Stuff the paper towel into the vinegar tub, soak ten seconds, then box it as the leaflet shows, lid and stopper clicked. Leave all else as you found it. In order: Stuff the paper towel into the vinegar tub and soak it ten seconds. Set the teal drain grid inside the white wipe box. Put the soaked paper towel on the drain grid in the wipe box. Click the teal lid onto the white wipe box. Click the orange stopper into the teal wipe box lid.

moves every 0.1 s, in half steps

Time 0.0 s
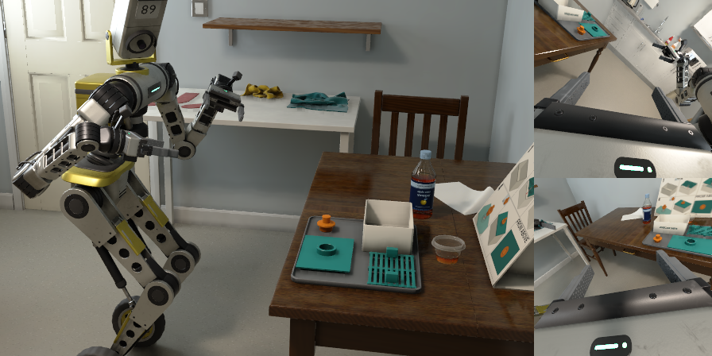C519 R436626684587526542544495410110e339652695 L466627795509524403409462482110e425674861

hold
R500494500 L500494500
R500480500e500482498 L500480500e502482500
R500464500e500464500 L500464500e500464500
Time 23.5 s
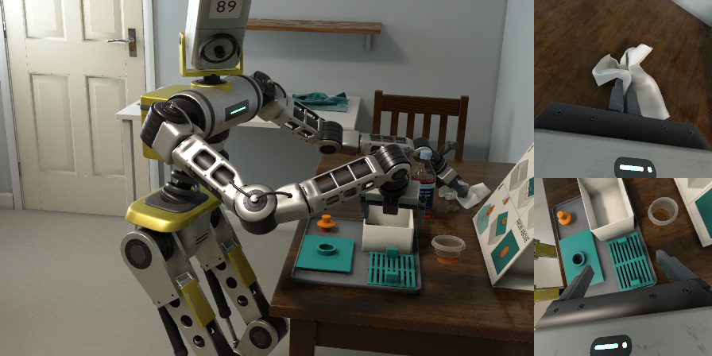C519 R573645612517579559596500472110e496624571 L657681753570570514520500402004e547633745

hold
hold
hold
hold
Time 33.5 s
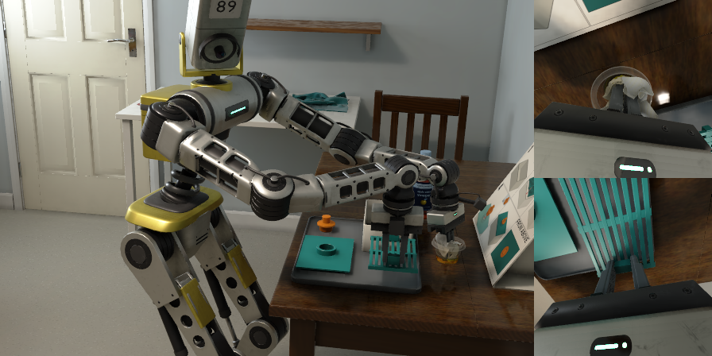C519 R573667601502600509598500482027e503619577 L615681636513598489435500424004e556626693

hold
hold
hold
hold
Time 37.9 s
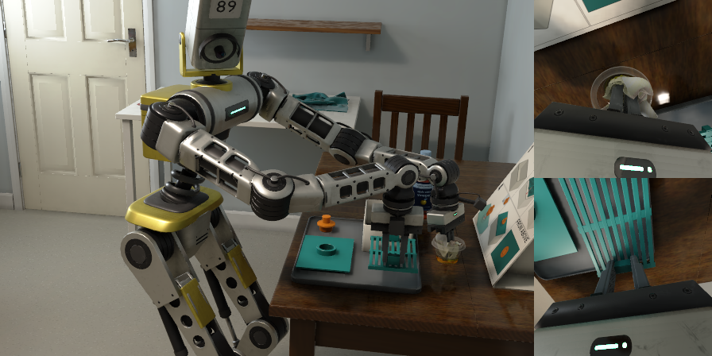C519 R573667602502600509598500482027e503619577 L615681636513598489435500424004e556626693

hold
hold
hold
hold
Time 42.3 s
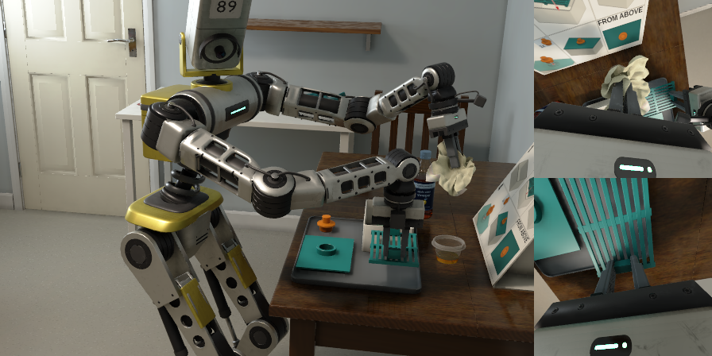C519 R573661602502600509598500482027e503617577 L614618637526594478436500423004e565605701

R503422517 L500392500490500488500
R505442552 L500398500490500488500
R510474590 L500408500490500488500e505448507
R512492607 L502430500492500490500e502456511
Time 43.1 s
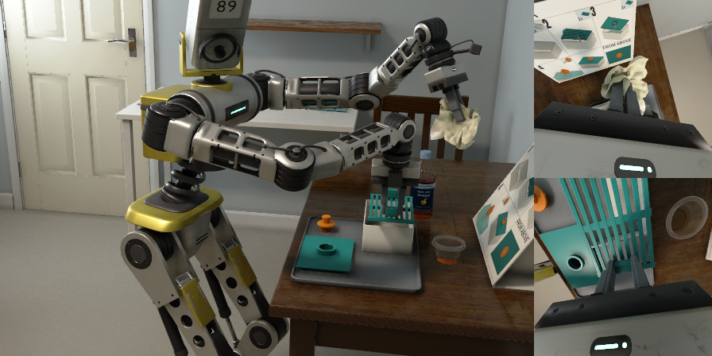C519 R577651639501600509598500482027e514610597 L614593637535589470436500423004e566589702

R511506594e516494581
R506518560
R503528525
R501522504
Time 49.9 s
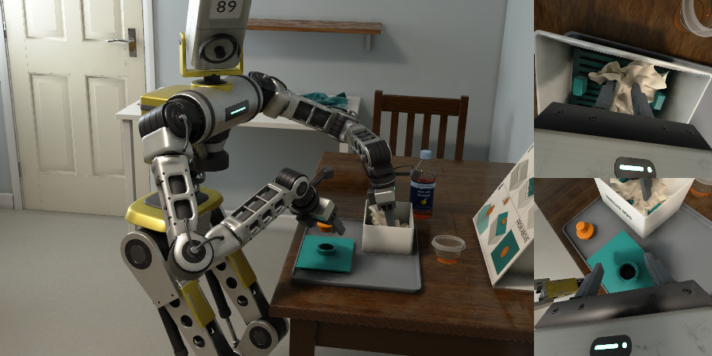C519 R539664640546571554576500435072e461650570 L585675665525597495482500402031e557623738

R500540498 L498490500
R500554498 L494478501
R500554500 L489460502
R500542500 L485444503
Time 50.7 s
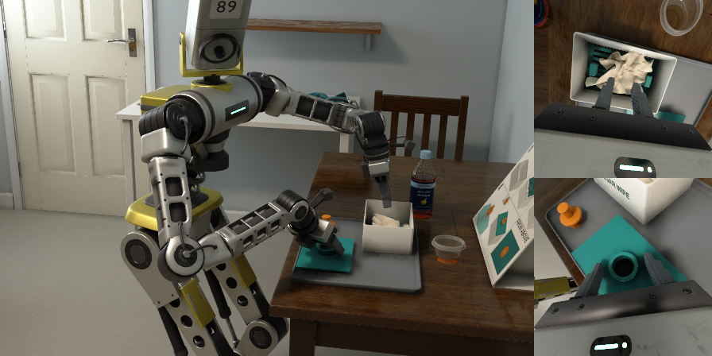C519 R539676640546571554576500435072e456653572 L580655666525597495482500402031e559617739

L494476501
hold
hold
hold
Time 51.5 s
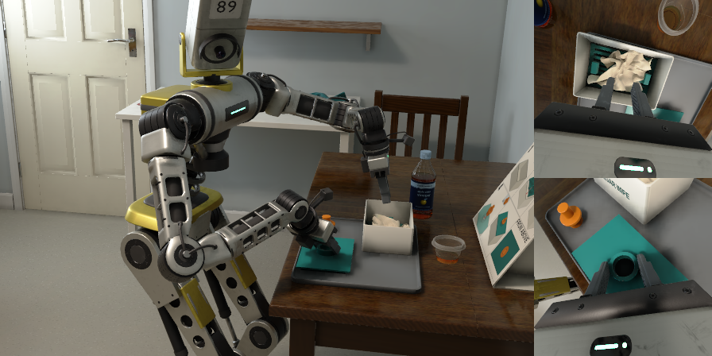C519 R539676640546571554576500435049e456653571 L579654666525597495482500402031e559616739

R500500500500500500490
R500490500500500500490 L501496506500504498500
R500476500 L502490519499508494500
R500454500 L505482536498514489500
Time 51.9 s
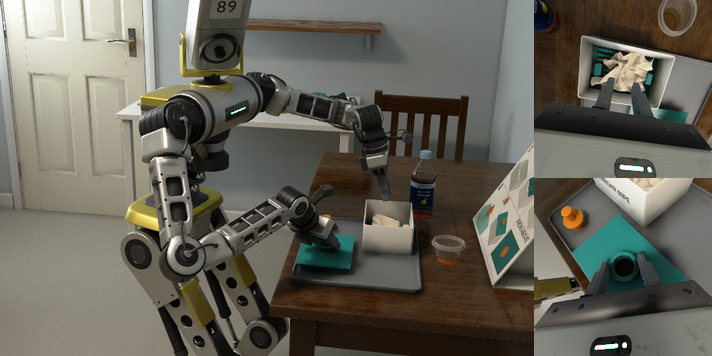C519 R539673640546571554576500435049e456652571 L580652669528596494478500402031e559615741

R500430502 L507474553497522487500
R504412503 L510466570493528484500
R509404506 L510462582493530482500
R531426519 L508460588492532482500
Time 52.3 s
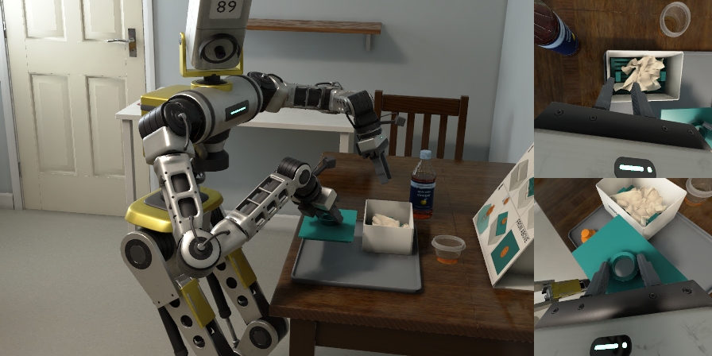C519 R541654641546571554576500435049e465649570 L582645684537591483458500409031e549607760

R562464537 L508458588491532484500
R581492552 L506460587491532484500
R587502553 L502462586489532483500
R585504551 L495464583487532485500e368412556
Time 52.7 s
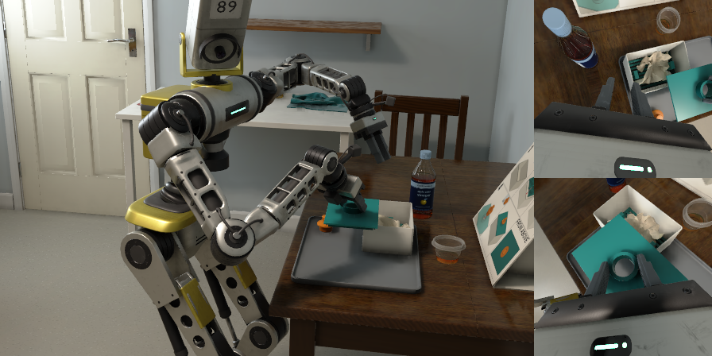C519 R558652651545571554577500436049e482646579 L582636703542585467438500422031e525589781

R580504547 L484464574487532485500
R564504538 L480466565485530485500
R544504525 L480472557484530487500
R526504514e514500523 L480476549486530487500
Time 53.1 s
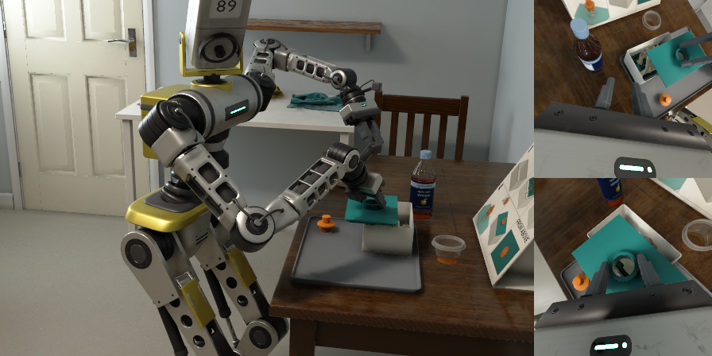C519 R570653659545571554576500436049e492642588 L578630717541576449422499437031e500578787

R511502506 L479478541486530489500
L482484529488526491500
L486488518491520494500
L492494511495512497500
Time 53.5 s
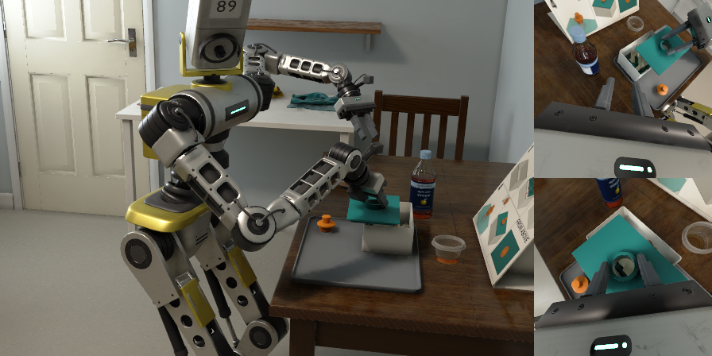C519 R571653659546571554576500435049e493643590 L575626722535569436413500451031e490582788

hold
hold
R504500501
R518504512500500502500
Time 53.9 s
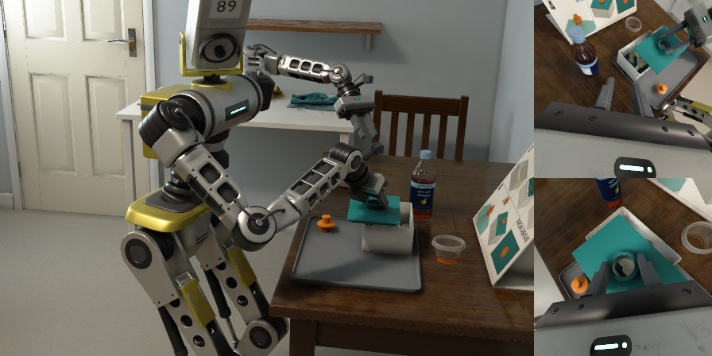C519 R572653659546571554576500435049e493643590 L575626723535568436412500452031e490583788

R534508525499500504500
R543510529497500505500
R541510529497500505500
R530510521
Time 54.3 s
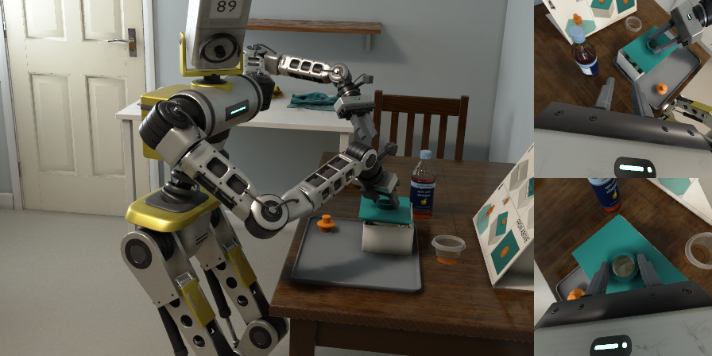C519 R580655666542573553576502436049e500638597 L575626723535568436412500452031e490583788

R518512512
R511510506
R507504506
R504506503503500496500
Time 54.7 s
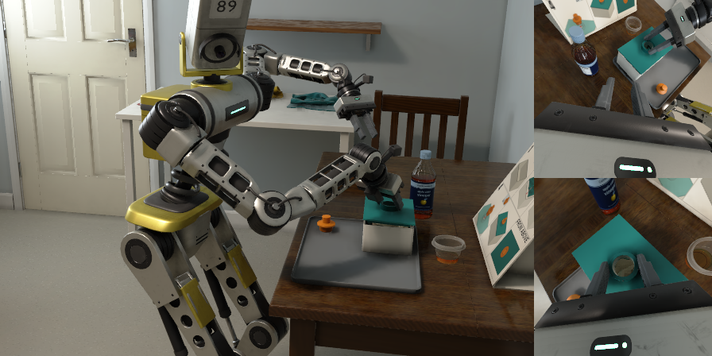C519 R582657667543573553576502436049e501637600 L575626723535568436412499452031e490583788

R500508500504500493500
R498510498
R498508500501500496500
hold
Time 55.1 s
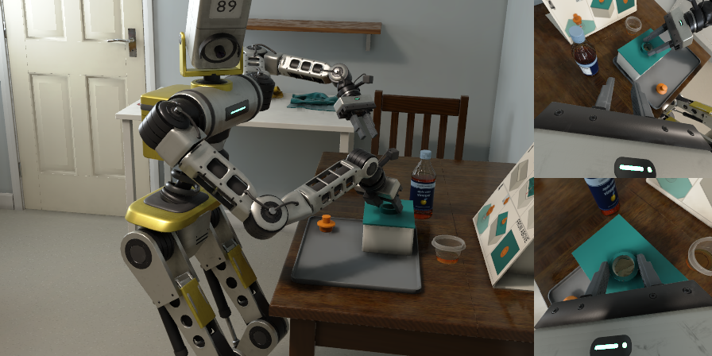C519 R582659667546571554576500435049e499640599 L575626723535568436412499452031e490583788

hold
hold
R500512500
R500524500
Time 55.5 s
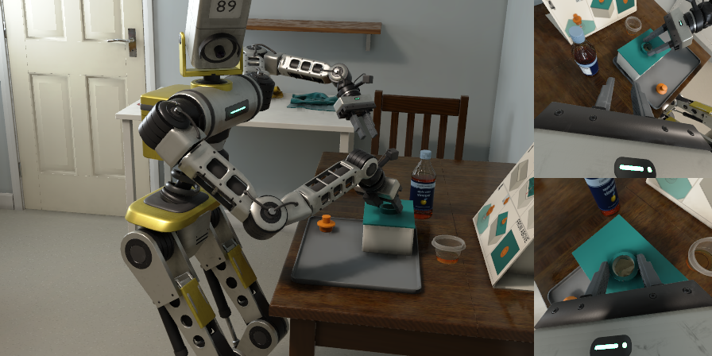C519 R582659667546570554576500436049e499640599 L574626723535568436412500452031e490583788

R498536498
R498544498
R498550498 L502502500
R498554498
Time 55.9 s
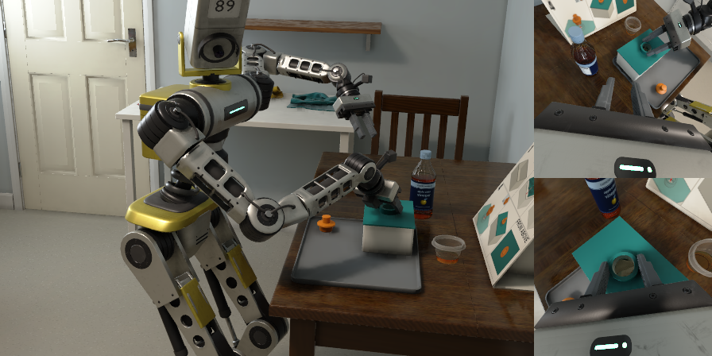C519 R582660667548567556577499436050e498641598 L574626723535568436412500452031e490583788

R498554498 L504502501500500500500
R498550498
R498536498
R498518498
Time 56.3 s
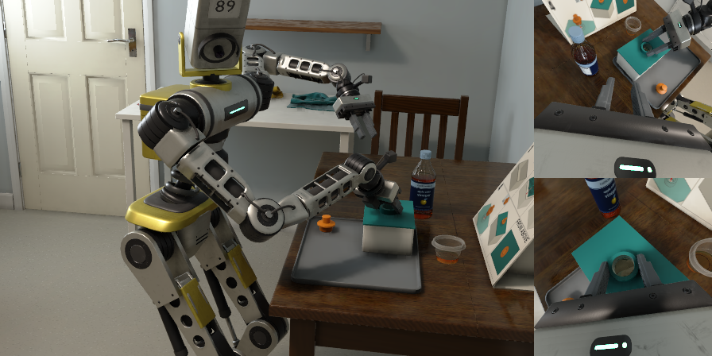C519 R582660667548568556576499436049e498641598 L574626723535568436412500452031e490583788

R498504498
R498490498
R498482500
R500478500
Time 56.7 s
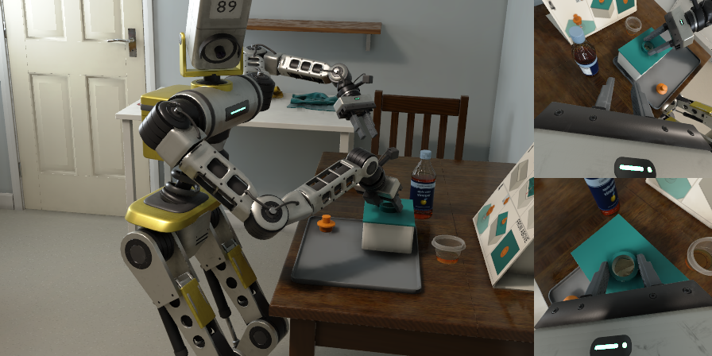C519 R582658667546571554576500436049e500639598 L575626723535568436412500452031e490583788

hold
hold
R500498500
hold
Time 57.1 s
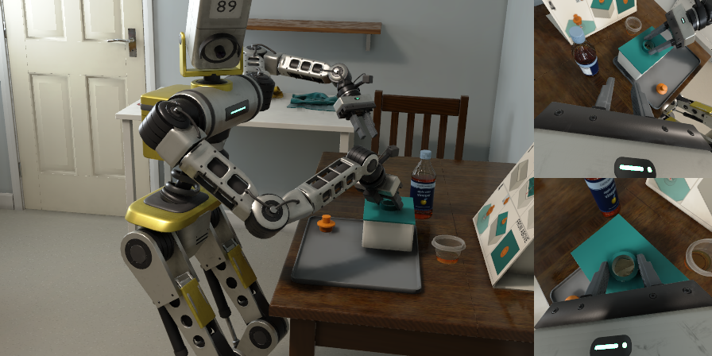C519 R582657667546571554576500436049e500639598 L575626723535568436412500452031e490583788

hold
R500504500
R500510500
R500514500
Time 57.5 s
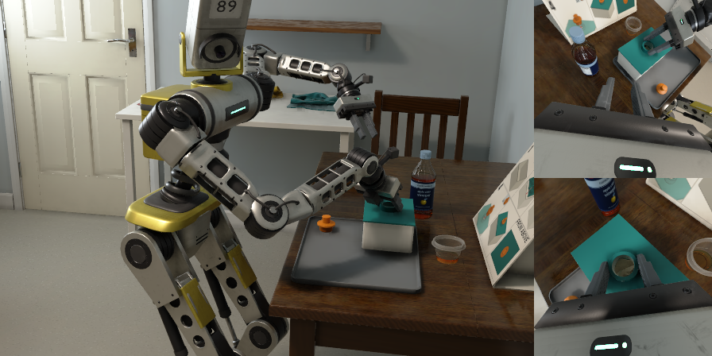C519 R582658667546571554576500435049e500639598 L575626723535568436412500452031e490583788

R500512500
R498506500
hold
hold
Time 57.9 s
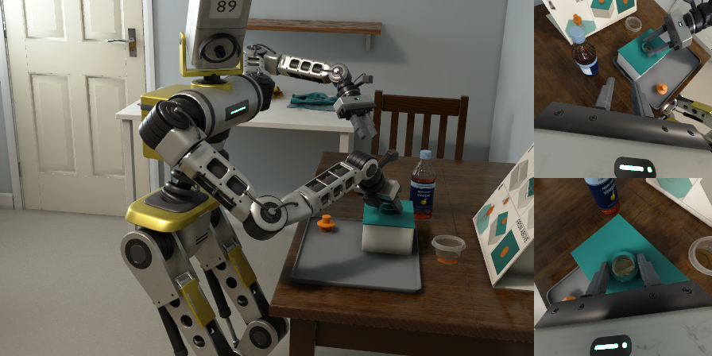C519 R582660667546570554576500435049e499640598 L575626723535568436412500452031e490583788

hold
R500500500500500502517
hold
hold
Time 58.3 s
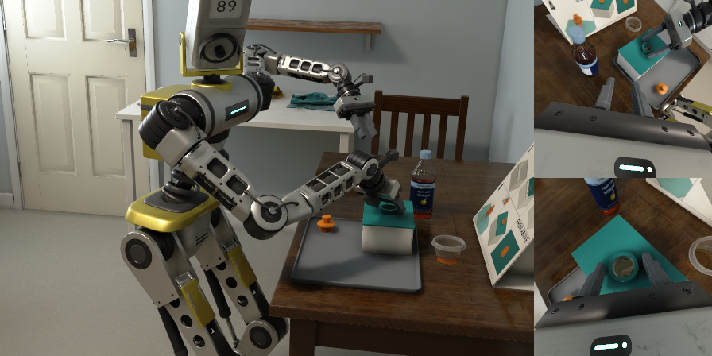C519 R582660667546571554576500435066e499640598 L574626723535568436412500452031e490583788

R500502500500500500500
R500492500
R500476500e504496503
R482466507
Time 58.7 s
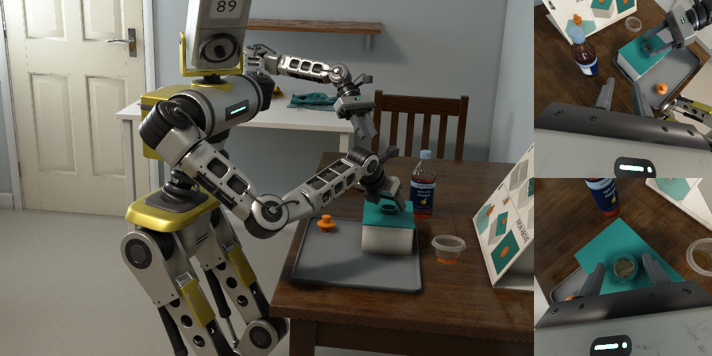C519 R582656667546571554576500435066e500639599 L575626723535568436412500452031e490583788

R453470519
R425482527
R407496534
R400506538
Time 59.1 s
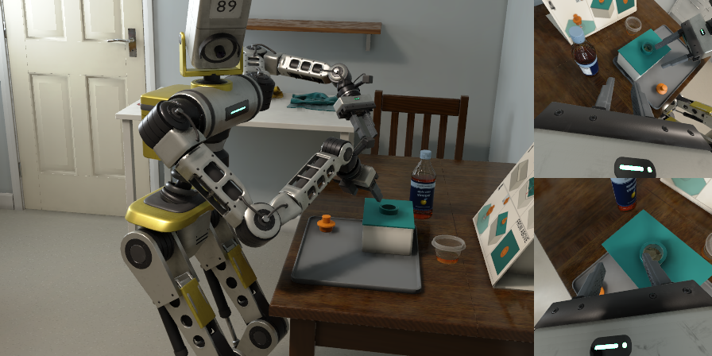C519 R565653673546571554576500435066e495643597 L574626723535568436412500452031e490583788

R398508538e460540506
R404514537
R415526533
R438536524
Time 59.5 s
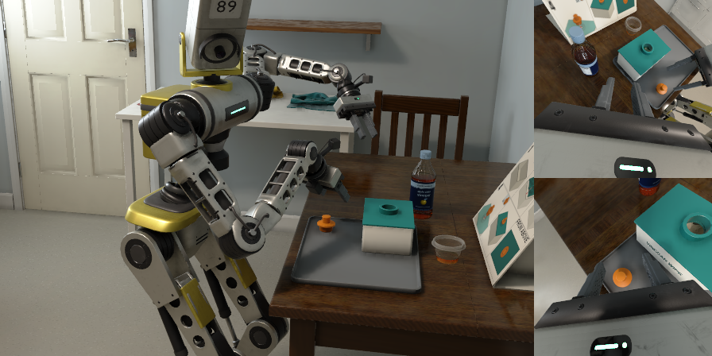C519 R545657681546571554576500435066e487651598 L574626723535568436412500452031e490583788

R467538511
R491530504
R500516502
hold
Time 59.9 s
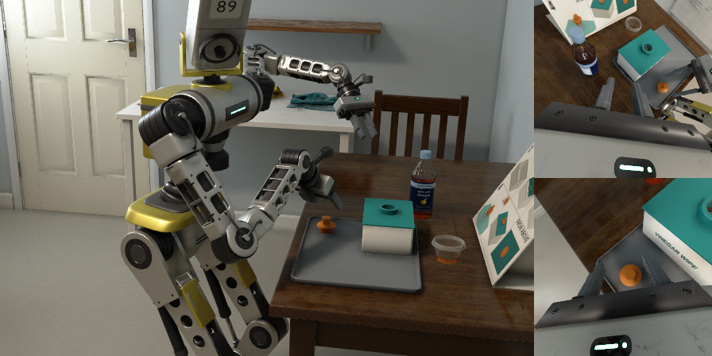C519 R543662682546571554576500435066e482654597 L575626723535568436412500452031e490583788

hold
hold
hold
R497502483500500500484
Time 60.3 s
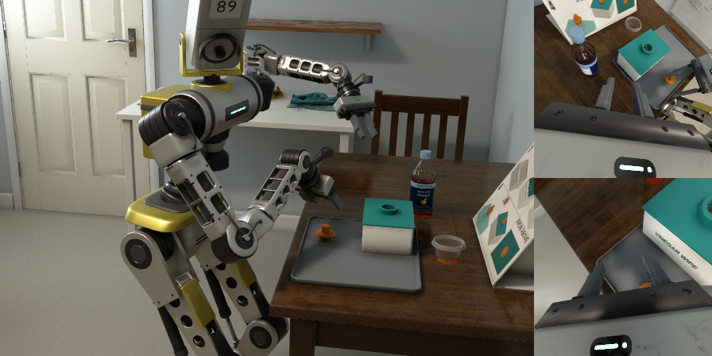C519 R543662682545571554576500436065e482654597 L575626723535568436412500452031e490583788

R496508469
R496530462
R495550466
R496550479
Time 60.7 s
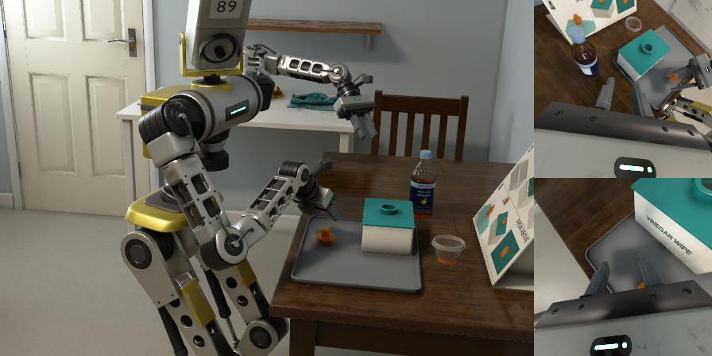C519 R542670674545571554576500435050e477655591 L574626723535568436412500452031e490583788

R499538494
R500522500
hold
hold
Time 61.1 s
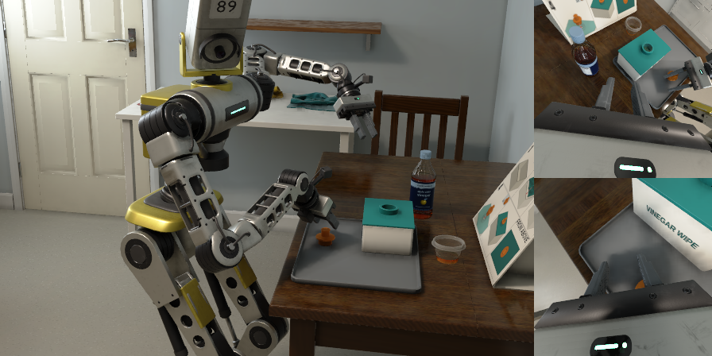C519 R542674674546571554576500435050e474656590 L575626723535568436412500452031e490583788

hold
R504490489
R509482475
R509476459
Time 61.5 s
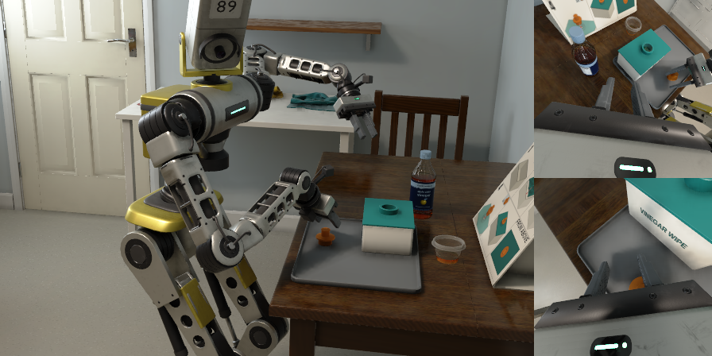C519 R543671670546571554576500435050e475655588 L575626723535568436412500452031e490583788

R502478449
R493492447
R483510454
R486522470
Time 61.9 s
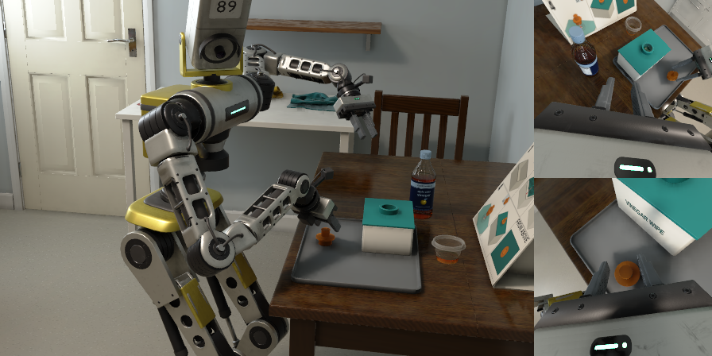C519 R541671660546571554576500435050e471653580 L574626723535568436412500452031e490583788

R494526489
R498518500
R500508500
hold
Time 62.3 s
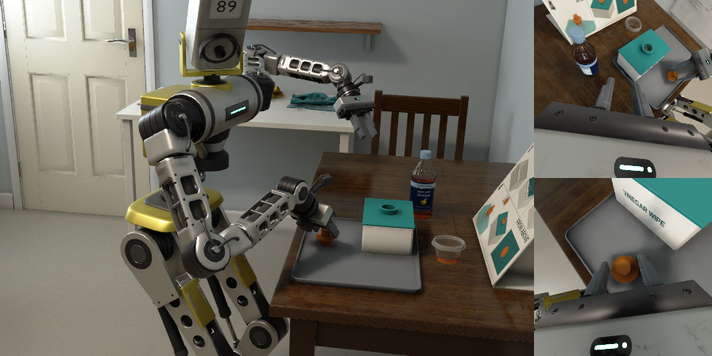C519 R540674659546571554576500435050e468654579 L575626723535568436412500452031e490583788

R500500500
hold
hold
R500500500500500500460
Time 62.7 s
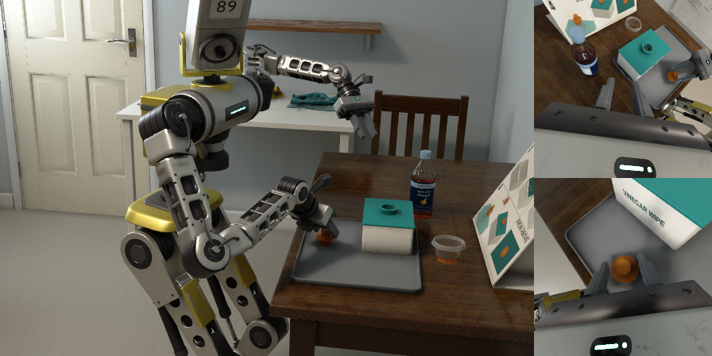C519 R540674659546571554576500435049e468654579 L575626723535568436412500452031e490583788

R500500500500500500460
R500500500500500500465
hold
R500492500
